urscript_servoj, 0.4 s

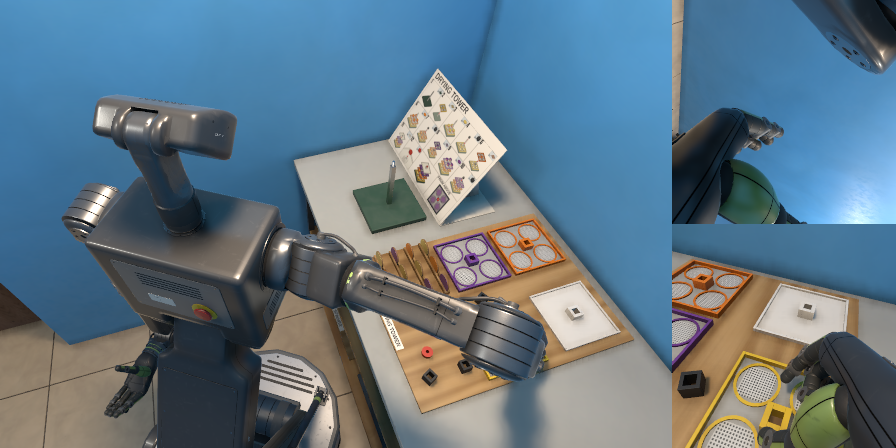R joints 48 114 -113 98 89 19 57, 213 -635 867, 41 28 -87, 55 -83 -1, 31, tips 15 15 124, 15 78 125, 6 44 74, -10 40 66, -21 39 60. L joints 8 17 -120 26 117 -99 -7, -145 284 701, -64 16 75, 77 15 62, 96, tips 15 12 123, 21 -106 124, 4 -106 125, -13 -107 122, -28 -104 102. Torso joints 458. Base. Camera -364 -386 1854, 61 19 -77, 29 -96 -1
servoj([0.8338, 1.9854, -1.9689, 1.7032, 1.5452, 0.3260, 1.0029]) # right
rq_move(172) # right
set_thumb([0.015, 0.015, 0.124]) # right
set_index([0.015, 0.078, 0.125]) # right
set_middle([0.006, 0.044, 0.074]) # right
set_ring([-0.010, 0.040, 0.066]) # right
set_little([-0.021, 0.039, 0.060]) # right
servoj([0.1414, 0.2972, -2.0911, 0.4511, 2.0470, -1.7216, -0.1243]) # left
rq_move(0) # left
set_thumb([0.015, 0.012, 0.123]) # left
set_index([0.021, -0.106, 0.124]) # left
set_middle([0.004, -0.106, 0.125]) # left
set_ring([-0.013, -0.107, 0.122]) # left
set_little([-0.028, -0.104, 0.102]) # left
set_torso([0.458])
set_base([0.000, 0.000, 0.0000])

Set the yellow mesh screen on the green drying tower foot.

servoj([0.8535, 1.8668, -2.0804, 1.6132, 1.6265, 0.4222, 0.9555]) # right
rq_move(204) # right
set_thumb([0.015, 0.023, 0.125]) # right
set_index([0.015, 0.069, 0.125]) # right
set_ring([-0.010, 0.040, 0.067]) # right
set_little([-0.021, 0.038, 0.059]) # right
servoj([0.1408, 0.2967, -2.0912, 0.4492, 2.0469, -1.7219, -0.1260]) # left
set_base([0.000, 0.000, 0.0002])
